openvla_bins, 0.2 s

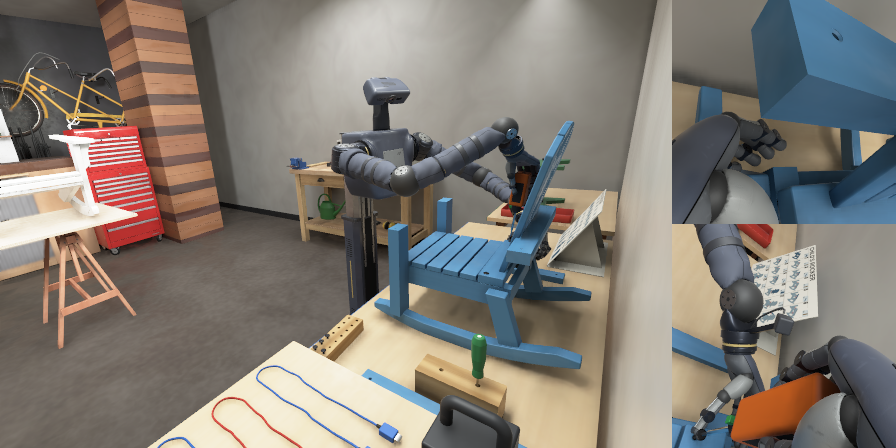R 590 -114 1063, 16 95 25, 80 -27 53, 37, tips 14 21 124, 21 71 125, 5 74 125, -14 65 121, -27 68 109. L 640 72 1109, -68 60 -42, -73 -47 50, 85, tips 16 3 125, 21 -98 125, 4 -97 125, -13 -97 122, -28 -92 107. Base. Camera 664, -7 -95 -30

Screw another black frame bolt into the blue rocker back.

126 128 129 128 128 128 59 128 128 128 128 128 128 128 128 128 128 128 128 128 128 128 128 128 128 128 128 128 186 128 128 128 128 128 128 128 128 128 128 128 128 129 128 128 128 128 128
